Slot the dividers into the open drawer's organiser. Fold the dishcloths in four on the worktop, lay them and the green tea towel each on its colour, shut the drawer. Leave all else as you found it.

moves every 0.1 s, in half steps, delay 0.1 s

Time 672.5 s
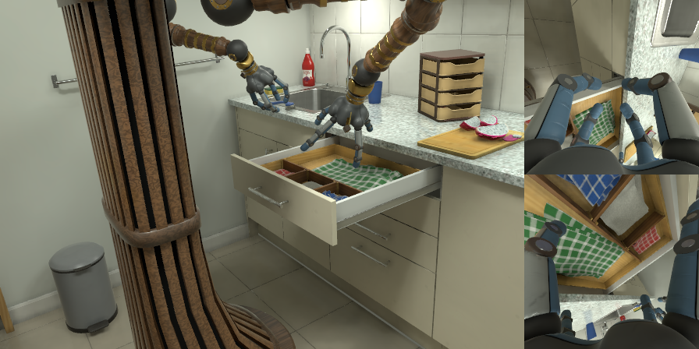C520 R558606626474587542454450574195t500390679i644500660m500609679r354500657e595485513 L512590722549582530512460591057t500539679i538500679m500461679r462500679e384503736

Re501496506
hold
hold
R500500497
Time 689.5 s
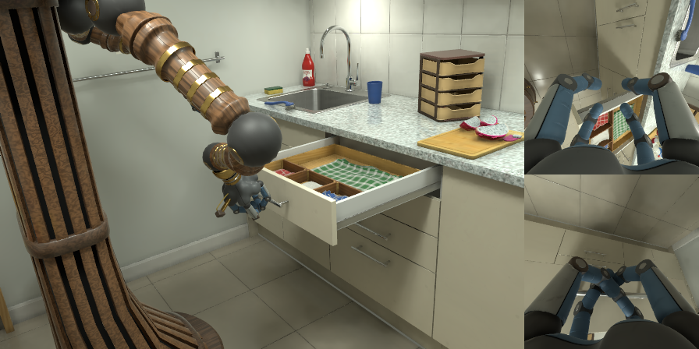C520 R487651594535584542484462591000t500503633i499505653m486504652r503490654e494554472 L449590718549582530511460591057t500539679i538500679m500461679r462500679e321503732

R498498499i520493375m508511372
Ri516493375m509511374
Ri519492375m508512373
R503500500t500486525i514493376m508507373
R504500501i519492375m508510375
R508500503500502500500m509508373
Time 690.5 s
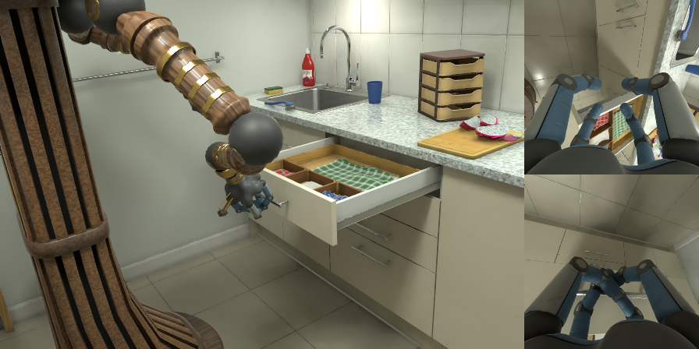C520 R490651595535584541485462591000t500503633i499505652m486504652r503491654e494555473 L449590718549582530511459591057t500539679i538500679m500461679r462500679e321503732

R509500504i515491374m509511374
R509500504i518492376m508511373
R511500505i516491377m509519371
R512502507t500487524i516492377m507530370
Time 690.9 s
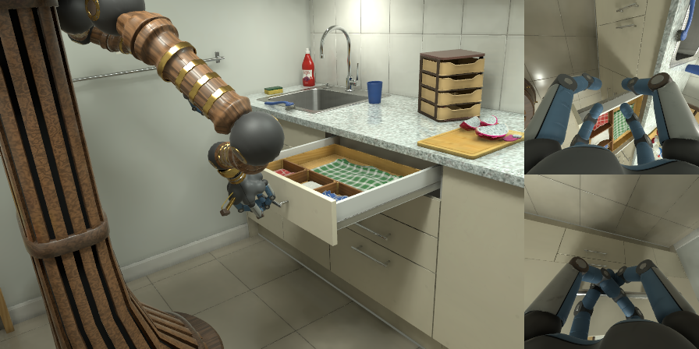C520 R491651596535584542484461591000t500503633i499506652m487504652r503491654e495555474 L449590718549582530511459591057t500539679i538500679m500461679r462500679e321503732

R514502508500500500500t500487525i515491374m507531370
R512502507t500487524i519491375m507532372
R512502507t500487525i519492375m505532371
R512502507t500487524i516492377m505532372
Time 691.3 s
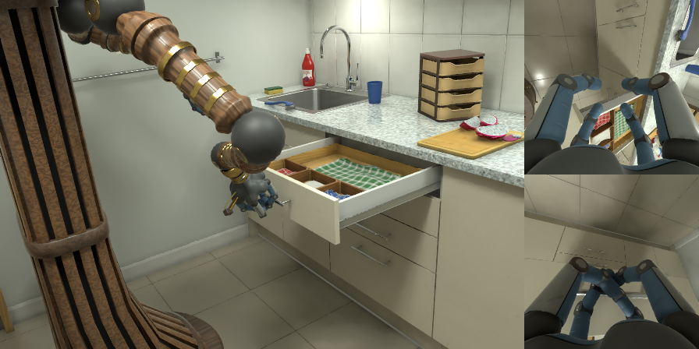C520 R493651598535584542484461591000t500504633i499506652m487504652r503491654e496555475 L449590718549582530511459591057t500539679i538500679m500461679r462500679e322503732

R512504507i516491374m503533371
R512504507i520492374m504530369
R511502505t500486525i520493375m502531372
R508502503i516491377m502530369
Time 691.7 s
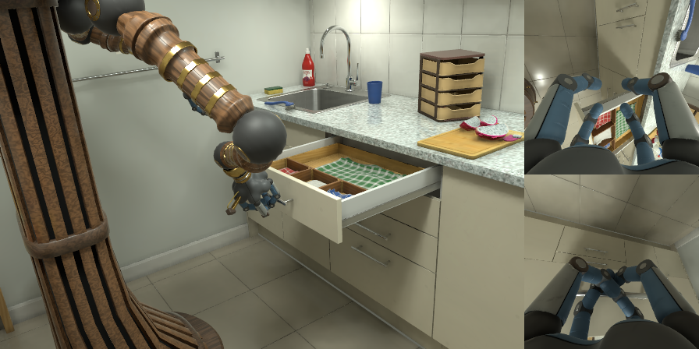C520 R495652599535583542484461591000t500504633i499505652m487504652r503490654e496554476 L449590718549582530511459591057t500539679i538500679m500461679r462500679e321503732

Ri518491375m501531372
Ri519492374m500533372
Ri519491375m501532372
Ri519492375m499533372
R504502501t500487525i517492378
R506502502t500487524i515492377m498530372
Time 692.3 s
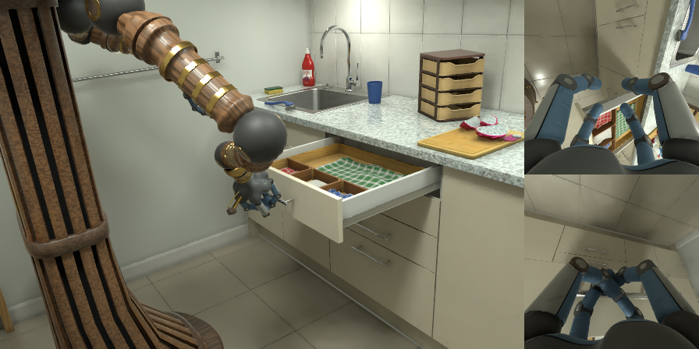C520 R496652599535584542484461591000t500503632i499506652m487504652r503491654e497554476 L449590718549582530511459591057t500539679i538500679m500461679r462500679e321503732

R508502503t500487525i518491376m498530370
R512502504t500487524i519492375m497531373
R515502506t500487525i520492375m497530370
R518502509t500487524i518492377m497530372
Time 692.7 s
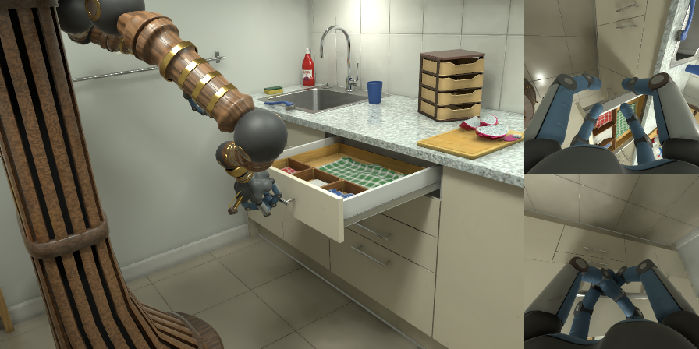C520 R497652600535583542484461591000t500503632i499506652m487504652r503491654e497554477 L449590718549582530511459591057t500539679i538500679m500461679r462500679e321503732

R520502510t500487525i515492376m496532372
R522502511t500487524i516491377m498532373
R527502515t500487525i514491377m496533372
R530502517t500487524i519491376m498532372
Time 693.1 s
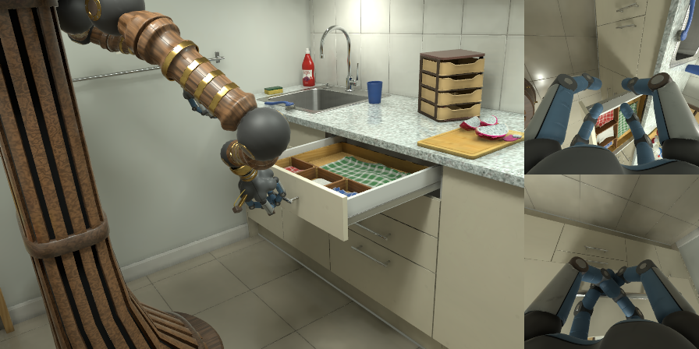C520 R500652602535583542484461591000t500503632i499506652m487504652r503491654e498554478 L449590718549582530511459591057t500539679i538500679m500461679r462500679e321503732

R531502518t500487525i518491375m497531373
R534502518i515491377m497530370
R536502519i519492376m496531373
R537502520t500486525i519493375m497533373
